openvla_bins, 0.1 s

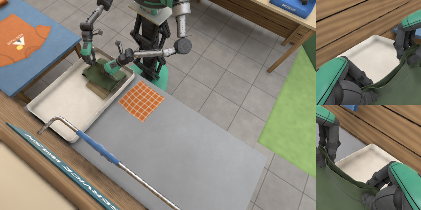R -431 -290 1220, 16 60 79, -29 79 -54, 0, tips 16 45 121, 19 60 126, 3 57 125, -13 51 121, -28 53 109. L -336 -227 1193, -40 19 90, 78 -44 44, 0, tips 15 -37 125, 21 -53 126, 2 -50 127, -12 -47 121, -28 -49 110. Base. Camera 1234, 6 -41 -91

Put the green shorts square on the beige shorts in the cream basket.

123 136 132 132 131 129 0 128 128 128 128 128 128 128 128 128 128 128 128 128 128 128 124 136 133 132 130 126 0 128 128 128 128 128 128 128 128 128 128 128 128 128 128 128 128 128 128
